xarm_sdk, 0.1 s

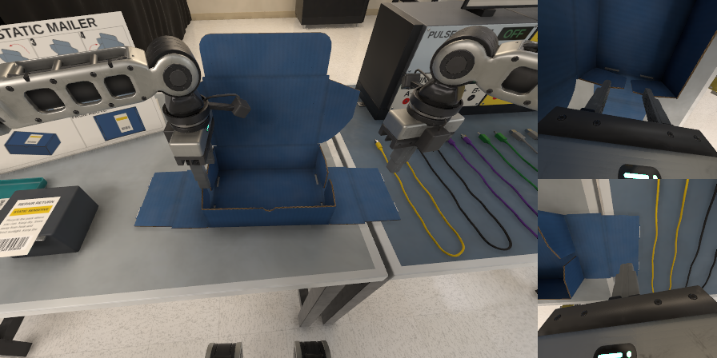R 434 -261 96, 0 2 -100, 21 -98 -2, 0. L 437 120 86, 1 -1 -100, -100 0 -1, 56. Base. Head -1 50. Camera 116 -2 433, 65 -1 -76, -2 -100 0
right.set_servo_cartesian([433.7, -260.7, 96.4, -179.0, -0.3, 11.9])
right.set_gripper_position(0)
left.set_servo_cartesian([436.8, 120.1, 85.8, -179.3, -0.3, -90.1])
left.set_gripper_position(435)
base.move(0.0, 0.0, 0.0)
head.move(-1.0, 49.8)

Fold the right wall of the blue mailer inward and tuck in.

right.set_servo_cartesian([439.7, -293.9, 67.2, -179.9, -0.1, 1.4])
right.set_gripper_position(3)
left.set_servo_cartesian([434.0, 120.8, 76.1, -179.7, -0.2, -90.2])
left.set_gripper_position(446)
head.move(-1.1, 49.7)
